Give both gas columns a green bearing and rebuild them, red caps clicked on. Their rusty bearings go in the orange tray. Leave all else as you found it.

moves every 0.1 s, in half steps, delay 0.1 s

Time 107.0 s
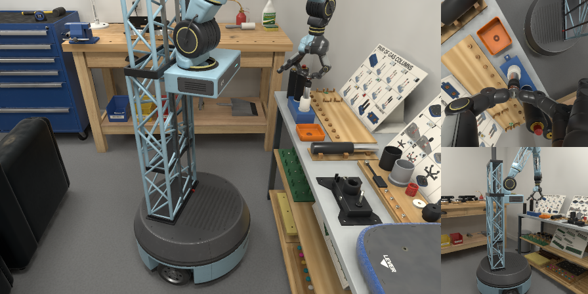C533 R594620570500600500416500555015t500479658i530621660m500517660r470618663e532462527

Ri500496503
R500496500r500504497
R500490500i500497502
R500486500
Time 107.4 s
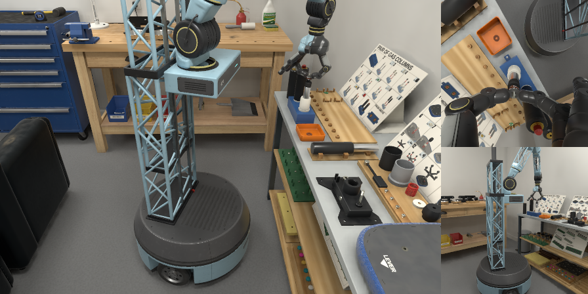C533 R594619570500600500416500555015t500479658i530616664m500517660r470615666e532462527

R500488500
hold
R500498500
hold
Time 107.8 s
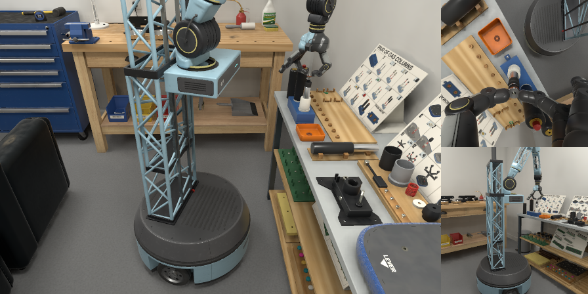C533 R594617570500600500416500555015t500479658i530614666m500517660r470618663e530461527

hold
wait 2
R500504500
R500510500
R500512500
